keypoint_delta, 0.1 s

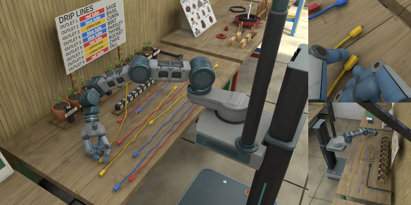R -251 912 871, 14 75 -65, -87 41 28, 17, tips 0 -41 158, -18 0 123, 0 -5 144, 22 0 95. Base. Camera 916, -1 58 82, 100 1 0

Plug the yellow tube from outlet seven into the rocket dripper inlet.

R500500500491504503508496498t500503502i494500491m500493495r501500504 B500500500
